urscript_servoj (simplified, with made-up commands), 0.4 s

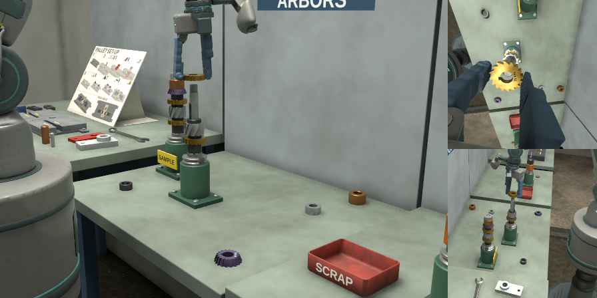R joints -16 18 104 -3 54 118, 536 136 321, 8 -1 -100, 98 -18 9, 56. Torso joints 193. Base. Camera -21 -1020 473, 45 85 -26, 88 -47 0
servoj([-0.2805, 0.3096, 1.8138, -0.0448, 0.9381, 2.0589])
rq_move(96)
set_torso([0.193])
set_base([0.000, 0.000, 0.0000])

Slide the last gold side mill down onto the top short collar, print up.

servoj([-0.2752, 0.3224, 1.8302, -0.0396, 0.9094, 2.0620])
rq_move(124)
set_base([0.000, 0.000, -0.0001])
